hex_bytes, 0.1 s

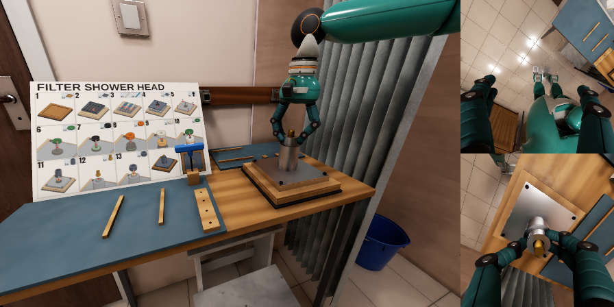R 162 122 418, -2 100 0, -80 -1 60, 27, tips 0 -22 145, 12 22 146, -12 22 146. L -298 -138 -91, 5 100 6, 59 -7 81, 126, tips 0 75 145, 12 -74 147, -12 -74 147. Base. Head -52 22. Camera 252, 0 37 93, 100 0 0

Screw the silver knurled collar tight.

805800801801800ACDE7D800800800800800800800800800800800800800800800000800800800800800800800800800800800800800800
